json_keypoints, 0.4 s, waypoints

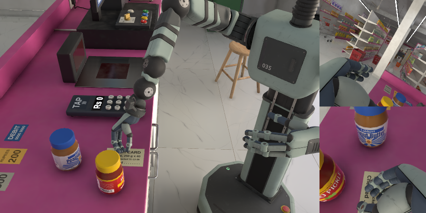R 660 -186 53, 39 61 -69, 42 -78 -46, 19, tips 13 24 104, 17 54 105, 3 57 105, -11 57 102. L 554 166 323, 6 -98 -16, -99 -5 -9, 81, tips 13 10 103, 18 -89 104, 3 -89 105, -11 -90 102. Camera 1002 333 707, -54 -57 -62, -73 69 1
{"right": {"points": [612.6, -258.8, 135.4, 651.8, -170.3, 61.8, 668.1, -200.8, 44.1], "thumb": [13.0, 24.2, 103.9], "index": [17.5, 54.5, 104.8], "middle": [3.5, 56.8, 104.8], "ring": [-10.8, 57.1, 102.4]}, "left": {"points": [546.9, 283.7, 342.7, 504.4, 163.2, 318.4, 604.5, 168.0, 327.6], "thumb": [12.6, 10.3, 103.3], "index": [17.8, -89.0, 104.3], "middle": [3.3, -89.5, 105.3], "ring": [-10.6, -90.1, 102.1]}}

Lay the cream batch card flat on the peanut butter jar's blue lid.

{"right": {"points": [609.7, -253.1, 123.4, 648.2, -163.4, 50.5, 665.8, -196.1, 31.5], "thumb": [13.0, 22.1, 104.7], "index": [17.5, 56.9, 105.0], "middle": [3.4, 57.1, 105.0], "ring": [-10.9, 57.9, 102.4]}, "left": {"points": [546.9, 283.3, 343.0, 504.4, 162.7, 318.6, 604.5, 167.6, 327.8]}}
